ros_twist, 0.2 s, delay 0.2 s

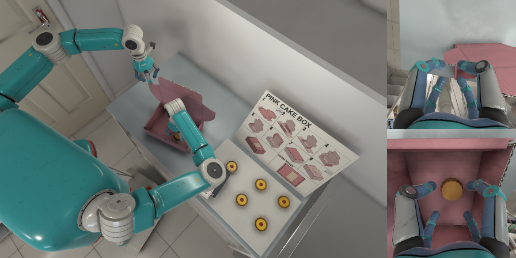R 447 -177 917, 0 0 -100, -76 65 -1, 72, tips 0 -42 123, 43 0 123, 0 43 123, -43 0 123. L 533 23 1094, 2 -11 -99, 77 -63 8, 33, tips 0 23 123, 23 0 123, 0 -23 123, -24 0 123. Base. Camera 115 -464 1886, 36 22 -91, 53 -85 0

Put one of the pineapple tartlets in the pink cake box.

right_twist: {linear: {x: 0.000, y: -0.003, z: -0.049}, angular: {x: 0.00, y: 0.00, z: 0.00}}
right_gripper: {position: 0.072}
right_thumb: {thumb_x: 0.000, thumb_y: 0.000, thumb_z: 0.000}
right_index: {index_x: 0.000, index_y: 0.000, index_z: 0.000}
right_middle: {middle_x: 0.000, middle_y: 0.000, middle_z: 0.000}
right_ring: {ring_x: 0.000, ring_y: 0.000, ring_z: 0.000}
left_twist: {linear: {x: 0.000, y: 0.000, z: 0.000}, angular: {x: 0.00, y: 0.00, z: 0.00}}
left_gripper: {position: 0.033}
left_thumb: {thumb_x: 0.000, thumb_y: 0.000, thumb_z: 0.000}
left_index: {index_x: 0.000, index_y: 0.000, index_z: 0.000}
left_middle: {middle_x: 0.000, middle_y: 0.000, middle_z: 0.000}
left_ring: {ring_x: 0.000, ring_y: 0.000, ring_z: 0.000}
cmd_vel: {linear: {x: 0.000, y: 0.000}, angular: {z: 0.00}}
